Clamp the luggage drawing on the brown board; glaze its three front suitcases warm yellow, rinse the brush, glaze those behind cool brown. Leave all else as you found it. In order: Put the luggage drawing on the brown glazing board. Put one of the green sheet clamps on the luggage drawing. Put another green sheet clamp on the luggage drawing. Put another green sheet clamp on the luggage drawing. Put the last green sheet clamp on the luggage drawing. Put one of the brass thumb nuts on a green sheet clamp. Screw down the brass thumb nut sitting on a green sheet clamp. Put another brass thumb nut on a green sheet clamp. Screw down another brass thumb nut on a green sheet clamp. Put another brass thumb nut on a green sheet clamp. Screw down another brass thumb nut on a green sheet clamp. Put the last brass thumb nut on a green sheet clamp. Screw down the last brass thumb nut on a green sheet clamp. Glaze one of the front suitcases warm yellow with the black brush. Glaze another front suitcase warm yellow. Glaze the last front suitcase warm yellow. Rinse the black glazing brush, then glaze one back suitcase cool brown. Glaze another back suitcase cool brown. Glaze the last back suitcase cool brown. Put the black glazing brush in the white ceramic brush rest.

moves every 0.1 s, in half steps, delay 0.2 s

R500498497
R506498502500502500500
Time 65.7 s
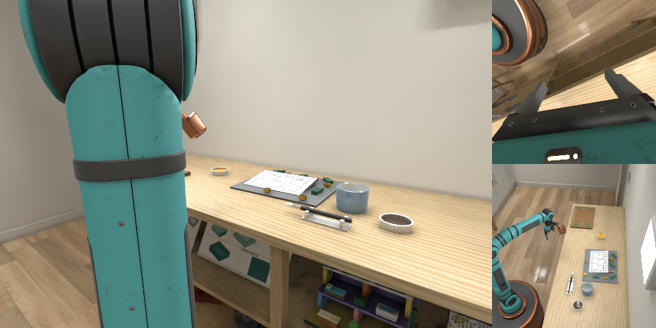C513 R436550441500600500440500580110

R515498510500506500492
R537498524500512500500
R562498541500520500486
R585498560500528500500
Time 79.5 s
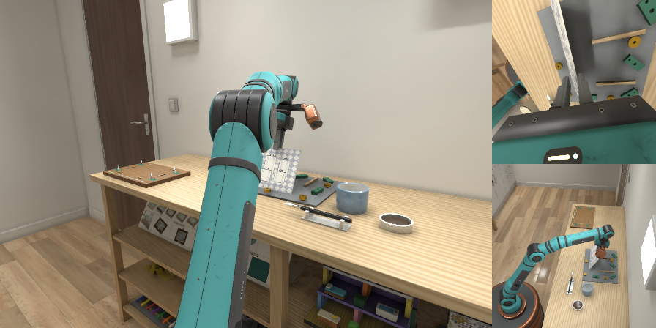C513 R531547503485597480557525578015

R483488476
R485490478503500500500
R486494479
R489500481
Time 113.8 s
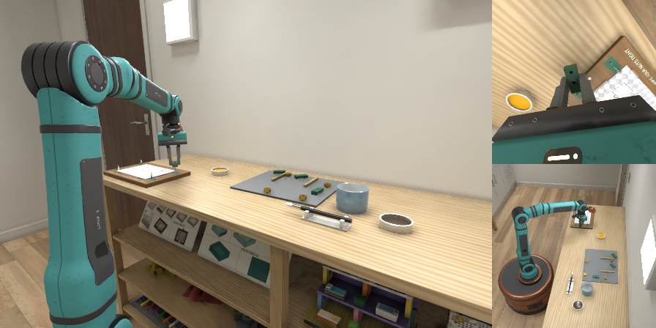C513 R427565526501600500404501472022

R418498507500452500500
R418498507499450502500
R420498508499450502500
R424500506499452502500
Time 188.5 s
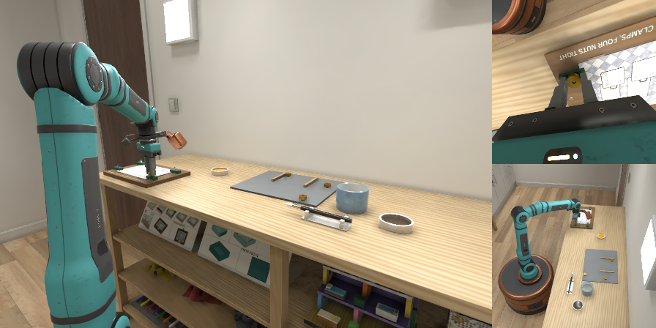C513 R404574525500600500441500581025

R500498497498640499500
R500498497498640499500
R500498497498640499500
R500498497500640500500
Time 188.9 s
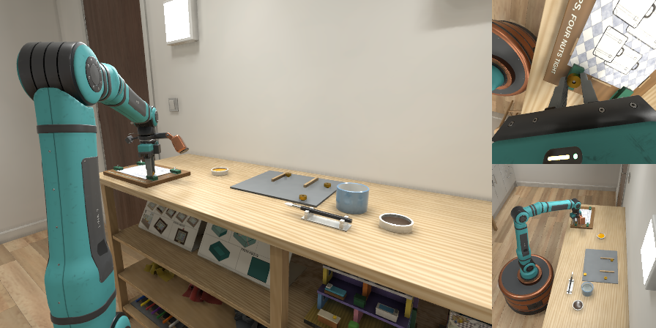C513 R404574525500600500520500598025

R500498497500642500500
R500498497500634500510
R500498497500596500508
hold
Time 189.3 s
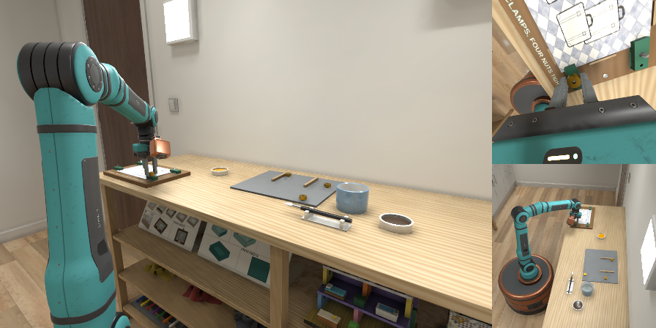C513 R404574525500600500585500553028

hold
R500496497500496500500
R500496497500456500500
R500496497500412500500
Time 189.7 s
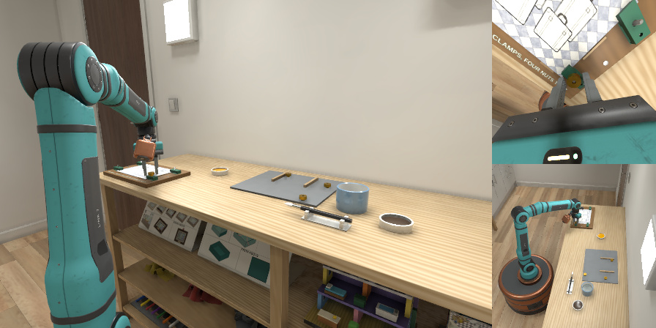C513 R404574525500600500594500534033

R500498497500378500500
R500498497500364500500
R500498497500360500500
R498496499500360500500
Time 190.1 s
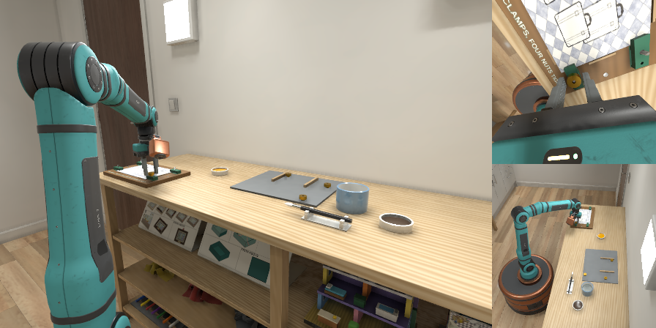C513 R404574525500600500568500574033

R498496499500360500500
R500498497500360500500
R500498497500360500500
R500498497502360501500
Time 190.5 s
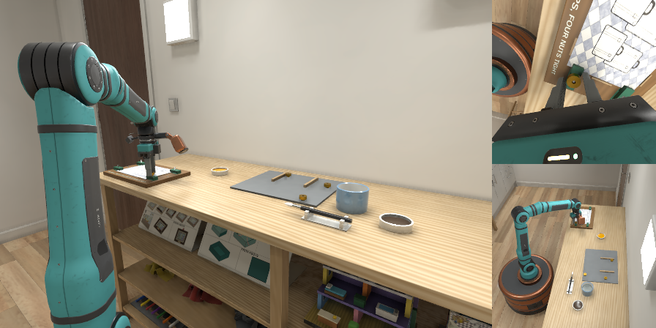C513 R404574525500600499482501598033

R500496497502362501500
R500496497502362501500
R500496497502362501500
R500498497500360500500
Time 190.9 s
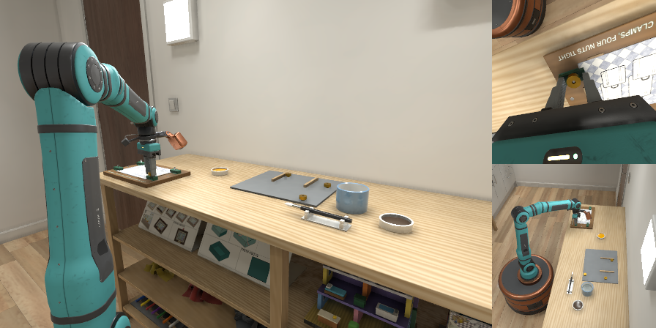C513 R404574525500600500416500555033

R501498498500360500500
R501498498500360500500
R500496497502360501500
R500496497500368503500
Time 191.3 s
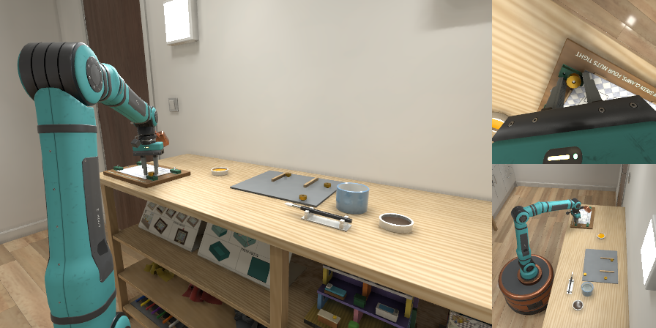C513 R404574525501600500403500477033

R500496497500406503500
R501498498500450500500
hold
R500498497500496500467
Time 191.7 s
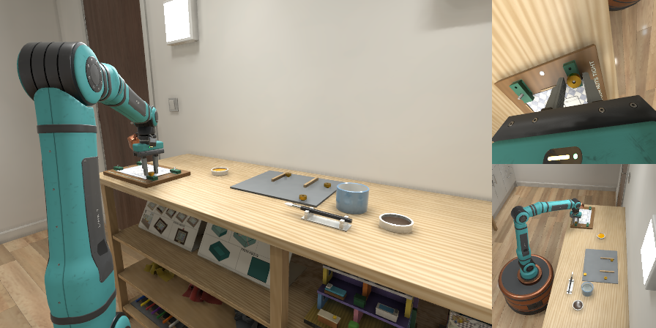C513 R404574525500600500432500427033

hold
hold
hold
hold
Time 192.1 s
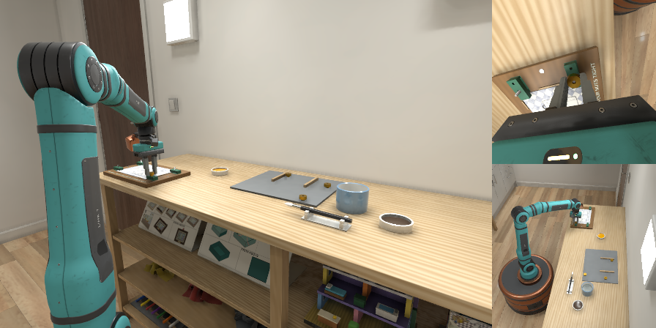C513 R404574525500600500435500424024

hold
R500498497500546500500
R500498497500592500500
R500498497500628500500
R500498497500638500500
R500498497500640500500
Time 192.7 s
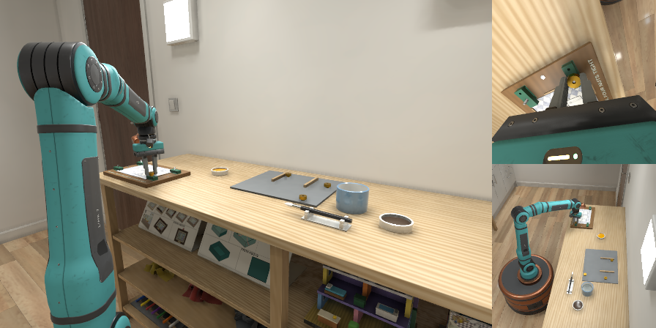C513 R404574525500600500410500456024

R500498497500640500500
R500498497501640498500
R500498497501642498500
R500498497501642498500
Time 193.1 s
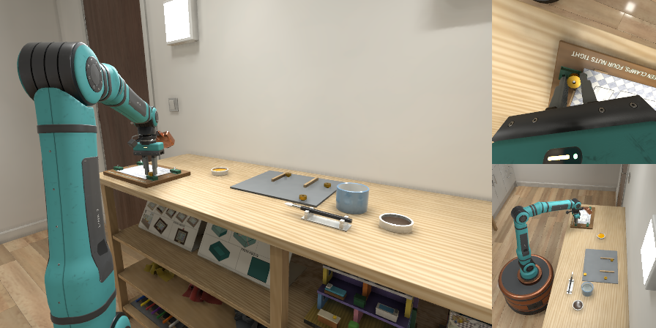C513 R404574525500600500406500535024

R500498497500642500500
R500496497500640500500
R500496497500640500500
R500496497500640500500
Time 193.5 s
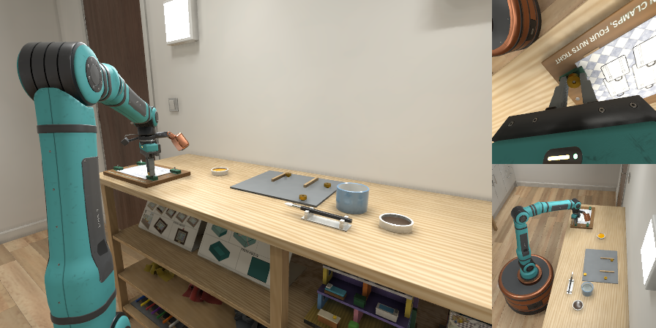C513 R404574525500600500463500593024

R500496497500642500500
R500496497500642500500
R500496497498644499500
R500498497498644499500
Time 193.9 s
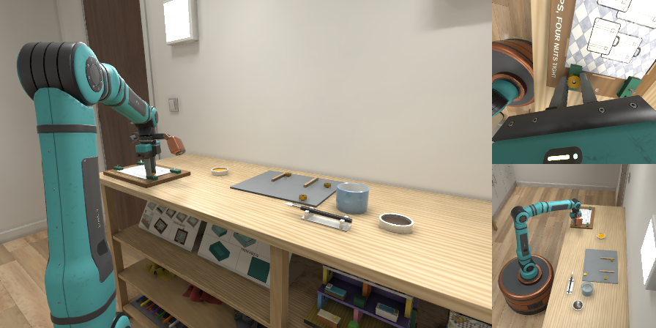C513 R404574525500600501541499591025

R500498497500636500500
R500498497500596500500
R500498497499552502500
hold
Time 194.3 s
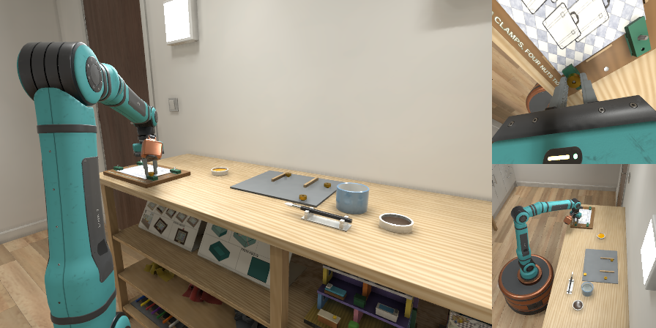C513 R404574525501600500593499537025

hold
hold
hold
R500498497502502501510
hold
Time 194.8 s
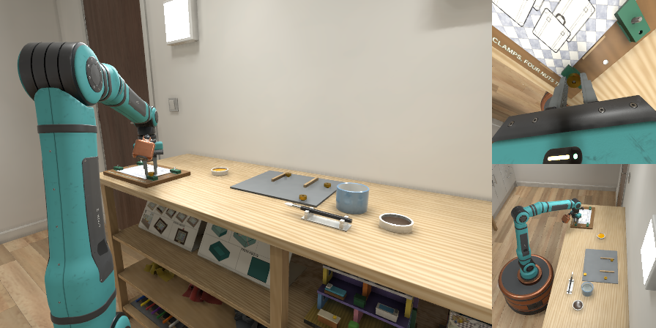C513 R404574525500600500595500530025

hold
hold
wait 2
R500484497
R501472498500498500500
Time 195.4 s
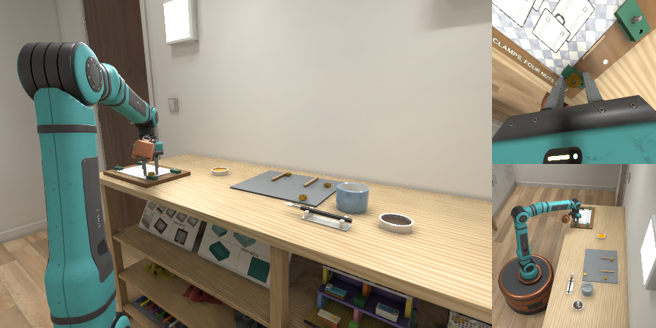C513 R404574525500600500596500529035

R514460496500492500500
R529458492500484500500
R557466486500472500500
R579478484501462498500
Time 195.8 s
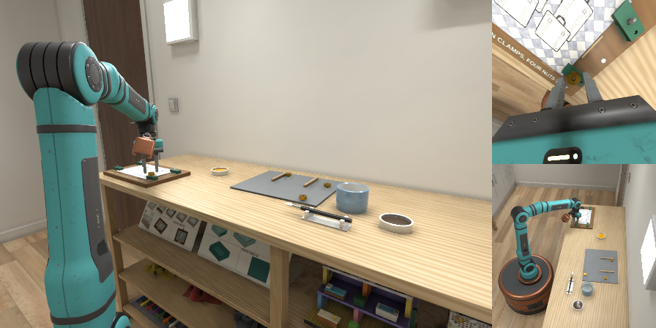C513 R405571525500600500595500531035

R595490480501456498500
R599494481501452498500
R600496480500452500500
R600496480498450499500
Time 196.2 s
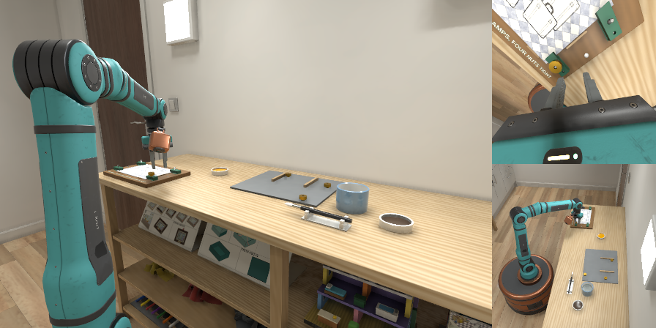C513 R418567523500600500586500551035

R601496478498450499500
R601496478500450497500
R600498480501452498500
R600498480501452498500
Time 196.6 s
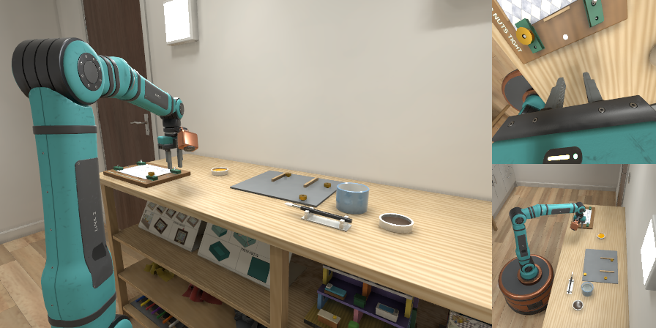C513 R435567520499600499567501574035

R600498480501450498500
R600498480501450498500
R601498478501450498500
R601498478501452498500
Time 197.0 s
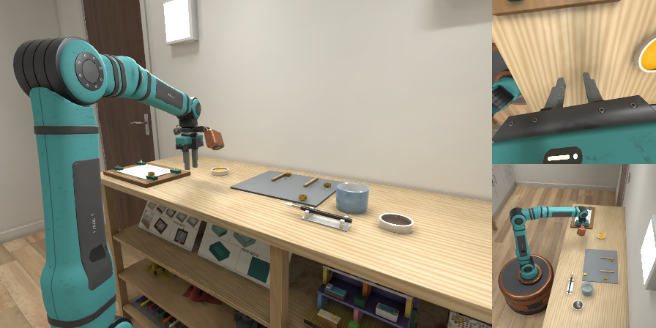C513 R452567517499600500543500590035

R601498478501452498500
R600498480501452498500
R600498480498450499500
R600498480498450499500
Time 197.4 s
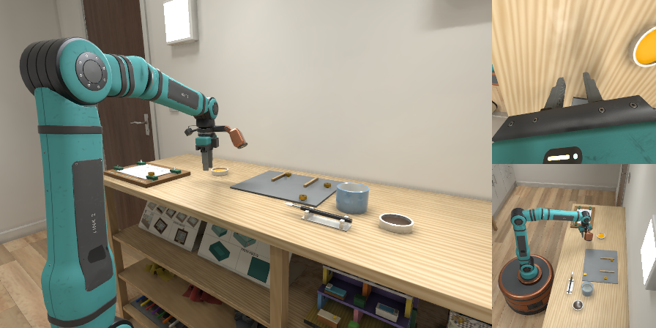C513 R469567513499600500516500599035

R600500480498450499500
R600498480501452498500
R600498480501452498500
R600498480501452498500
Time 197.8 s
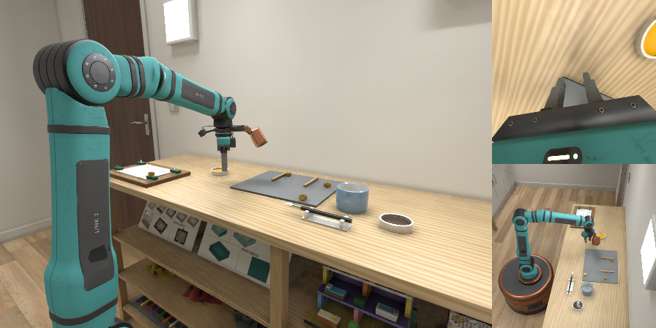C513 R485567510499600499487501599035

R600500480501450498500
R600498480501450498500
R600498477500450500500
R600498480500450500500
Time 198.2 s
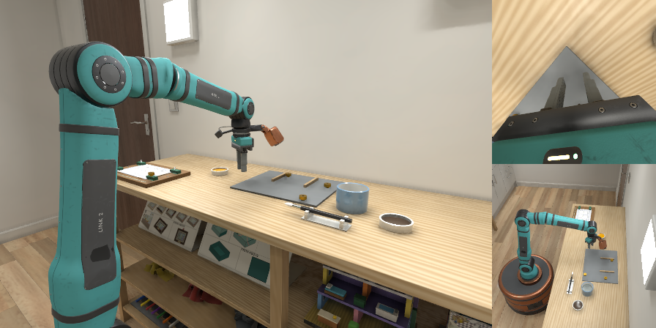C513 R502567507500600500459500591035

R600498480500450500500
R600498480501452498500
R600500480501452498500
R599500478500452500500
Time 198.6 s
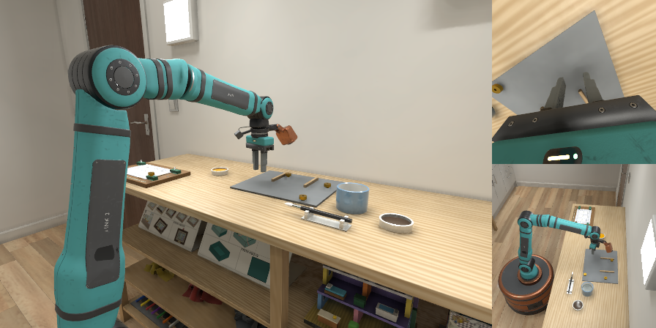C513 R519567504499600500434500576035

R600502480500450500500
R600502480500450500500
R600504480501450498500
R600504480501450498500
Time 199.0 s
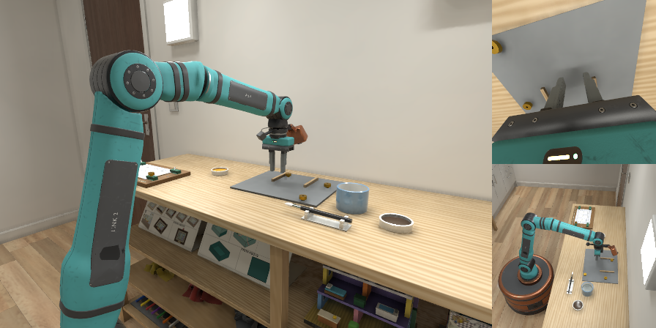C513 R536568501499600500416499554035

R599504478500452500500
R600504480498452499500
R600506480498452499500
R599506481501450498500
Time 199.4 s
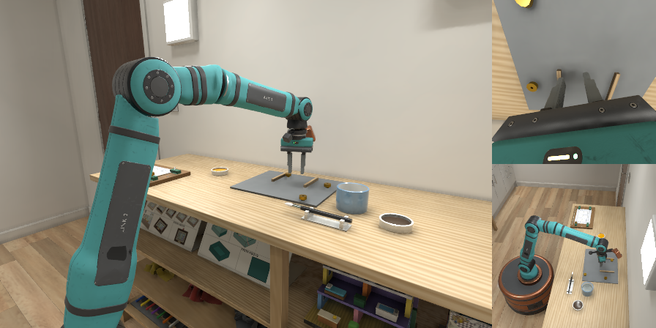C513 R551569498500600500405499531035

R596506482500452500500
R589508481500454500500
R568514485500466500500
R544518489500478500500
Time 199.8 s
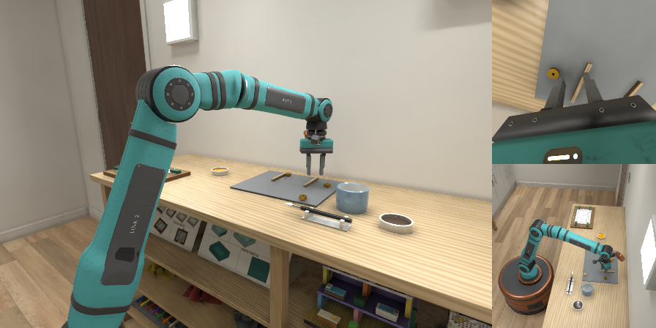C513 R570570495500600500400500499035

R519512495
hold
hold
hold
